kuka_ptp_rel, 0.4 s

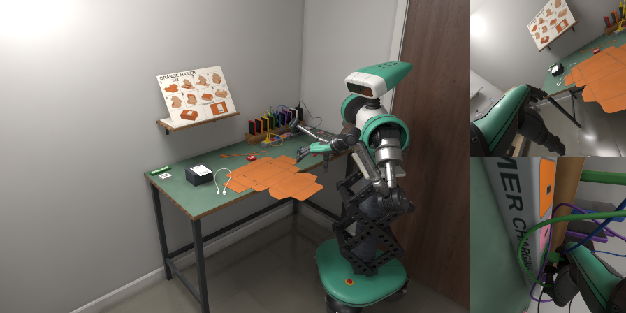R joints 16 16 40 90 -49 -71 -10, 296 -712 891, -65 -55 -53, 64 -77 2, 2, tips 13 36 105, 18 60 109, 6 45 63, -10 43 56, -22 42 51. L joints 7 48 45 132 85 -96 -6, 369 344 1128, 24 -14 -96, -84 46 -27, 96, tips 15 12 123, 21 -106 124, 4 -106 125, -13 -107 122, -28 -104 102. Torso joints 273. Base. Camera 599 1632 1763, 7 -91 -42, -100 -6 -4

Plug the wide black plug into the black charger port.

R: PTP_REL {A1 0.31, A2 0.17, A3 -0.08, A4 0.84, A5 -0.12, A6 -0.73, A7 -0.67}
R: GRIP(0.0)
R: SET_thumb({thumb_x -0.6, thumb_y -7.4, thumb_z 6.2})
R: SET_index({index_x -1.0, index_y 5.8, index_z 7.1})
L: PTP_REL {A1 -0.11, A2 -0.20, A3 0.27, A4 -0.10, A5 0.07, A6 -0.12, A7 -0.26}
